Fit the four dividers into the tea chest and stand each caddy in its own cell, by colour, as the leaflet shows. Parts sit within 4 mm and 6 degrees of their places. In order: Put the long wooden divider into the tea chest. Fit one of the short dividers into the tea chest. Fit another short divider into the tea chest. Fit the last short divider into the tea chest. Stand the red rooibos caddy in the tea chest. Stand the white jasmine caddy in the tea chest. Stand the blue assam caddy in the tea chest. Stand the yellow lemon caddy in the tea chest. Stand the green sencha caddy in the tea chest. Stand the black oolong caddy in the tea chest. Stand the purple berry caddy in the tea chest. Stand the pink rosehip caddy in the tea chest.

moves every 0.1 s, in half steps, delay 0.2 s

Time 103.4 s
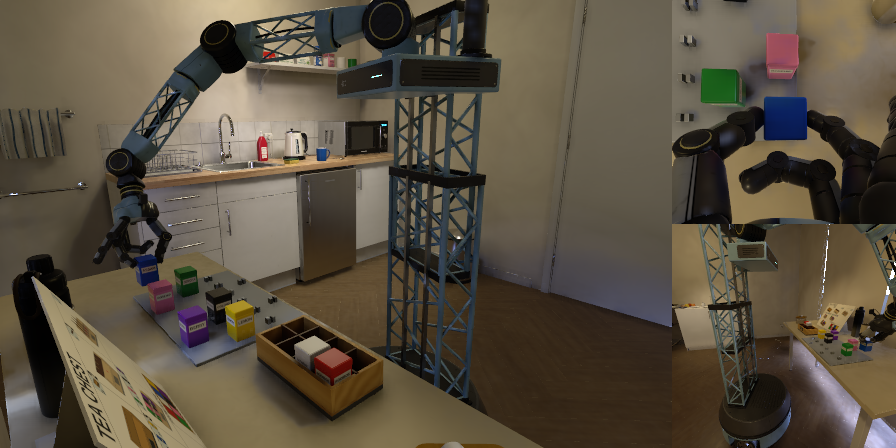C515 R368587507528585455422493438043t500467676i530615665m500533679r470474619e417447579

R580462442
R588484436
R588494434
R588500432
R588500434
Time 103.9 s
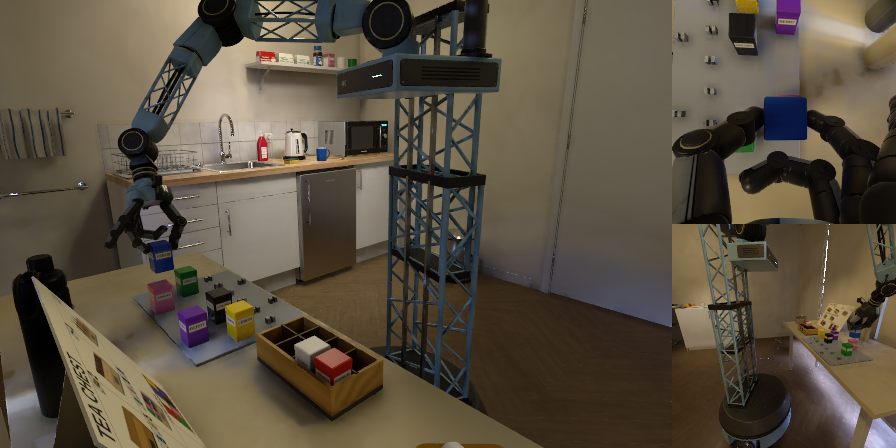C515 R387575493528585455422493437043t500467676i530615665m500533679r470474619e417427578

R588498434
R588498434
R590500432
R588500434
R588500434
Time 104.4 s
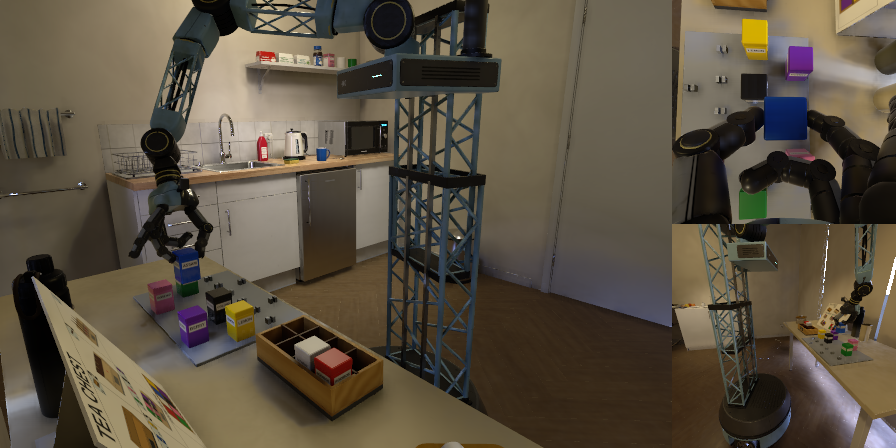C515 R410576475528585455422493437043t500467676i530615665m500533679r470474619e416422568

R588498434
R590500432
R588500434
R588500434
R588500434
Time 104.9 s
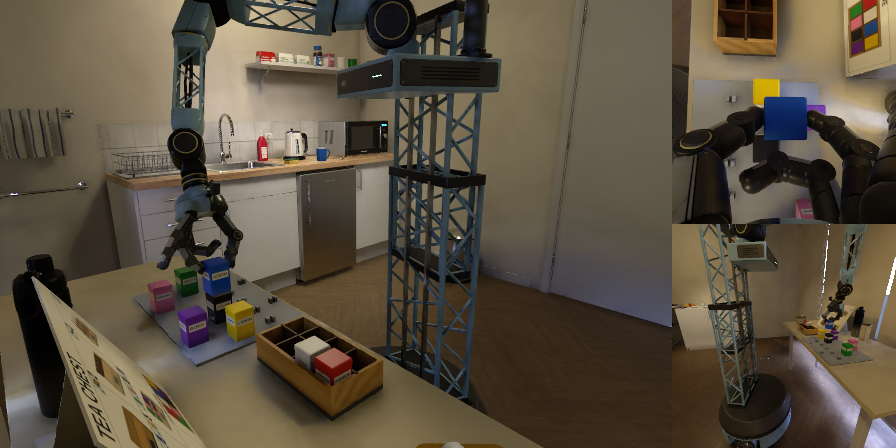C515 R433576458528585455422493437043t500467676i530615665m500533679r470474619e415419552

R588500434
R588500436
R580500442
R570504448
R554508460
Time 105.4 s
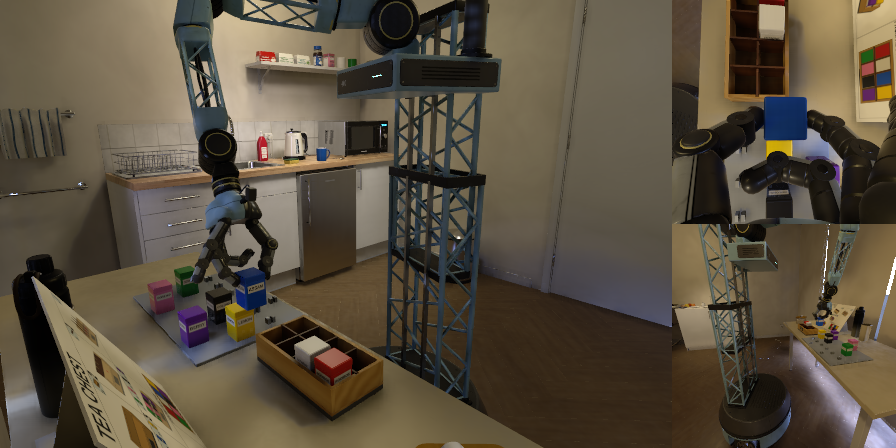C515 R456576441529585455422493437043t500467676i530615665m500533679r470474619e416419531

R538512472
R520510486
R508506496
R500504500
hold
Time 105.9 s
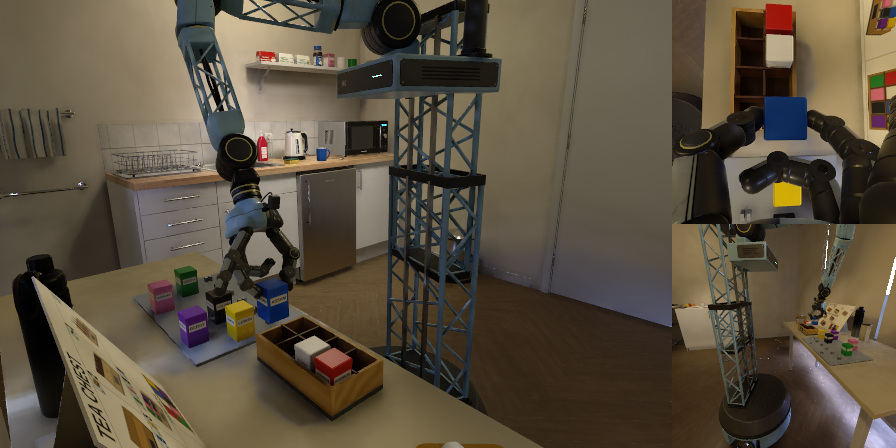C515 R467579433529585455422493437043t500467676i530615665m500533679r470474619e419421518

hold
R500500500
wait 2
R510500488504500500500
R522500474508500500500
R536502456512498500500
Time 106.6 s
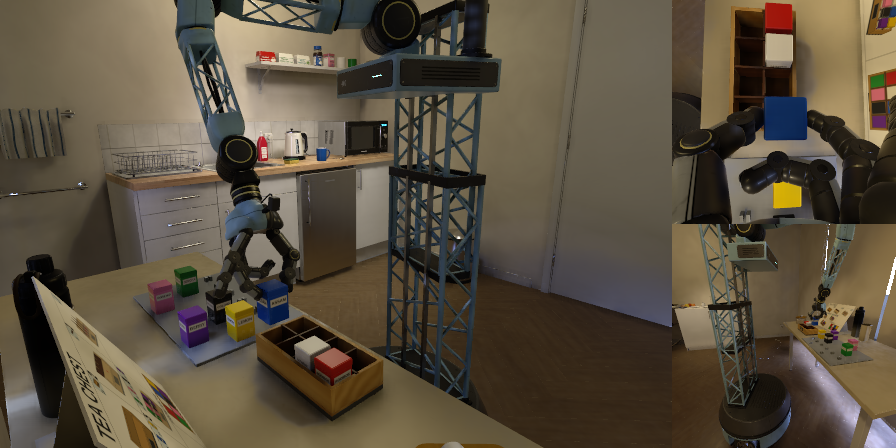C515 R467579433529585455422493437043t500467676i530615665m500533679r470474619e419422518

R542504446516498500500
R542510448518500500500
R536516454516500500500
R524520470510500500500
R512522486
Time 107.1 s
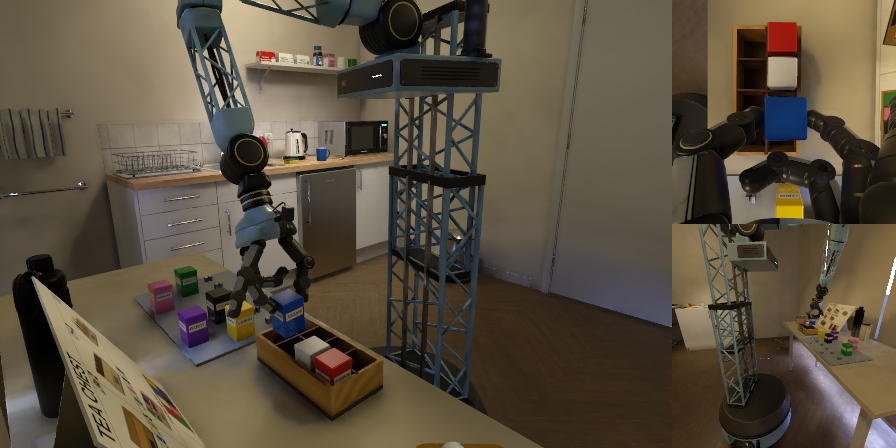C515 R476581421529589466423501437043t500467676i530615665m500533679r470474619e429417494

R502520498
R500516500
R500510494
R502510492
R502512496496500500500
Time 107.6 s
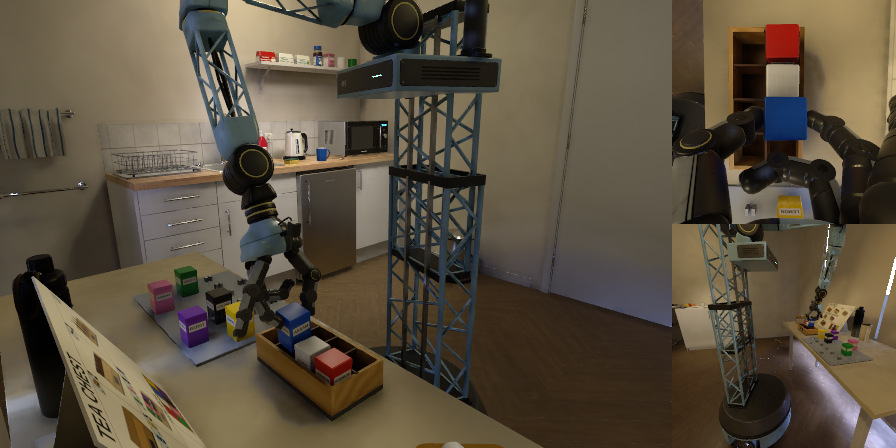C515 R478586418530590469423503437043t500467676i530615665m500533679r470474619e434419484

R502518506490500502500
R500526514484500502500
R500534518480500500500
R500538516482500500500
R500538512488500500500
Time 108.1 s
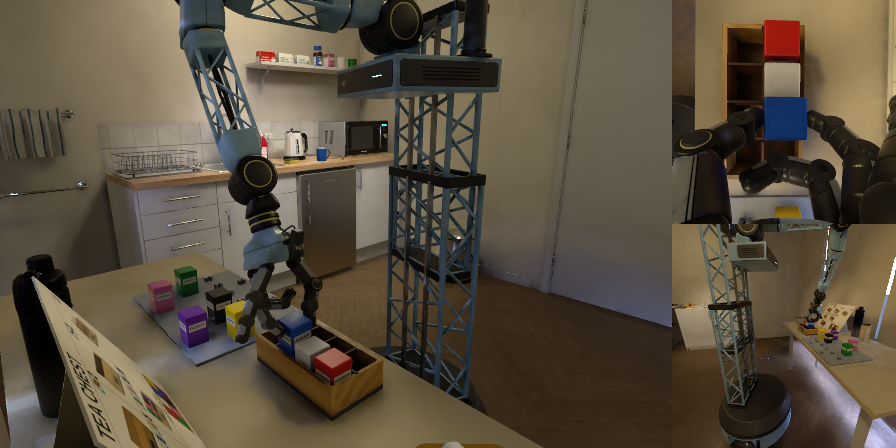C515 R479591419529588462423498436043t500467676i530615665m500533679r470474619e430427489

R500528504494502500500
R500516500
R500504502498500500500
R500500502
hold
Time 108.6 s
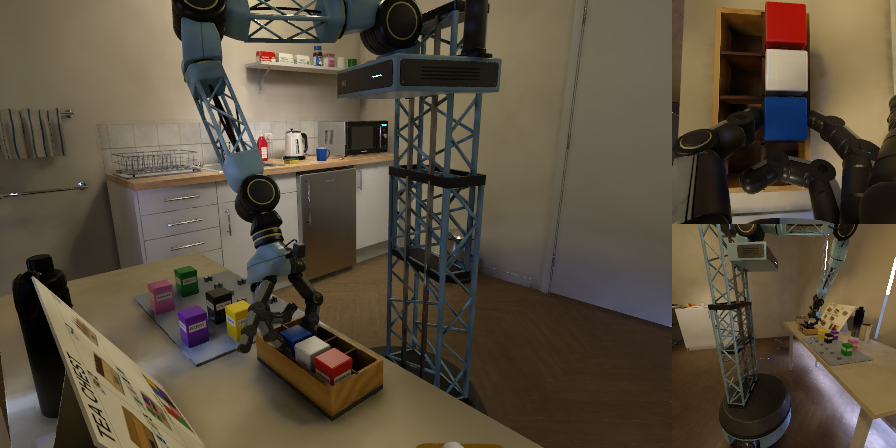C515 R479599420529585456423493437043t500467676i530615665m500533679r470474619e423441501

hold
Rt500486500m500510500
Rt500484500
Rt500484499m500510500
Rt500492499m500504500
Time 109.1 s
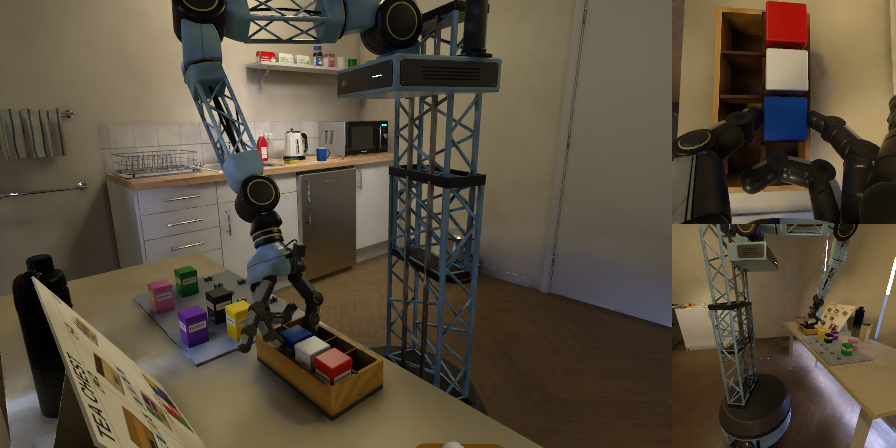C515 R479598420529585455423493437050t500462676i530615665m500536679r470474619e423442502

Rt500501500m500499500
Rt500505500
hold
Rm500499499
Rt500502500
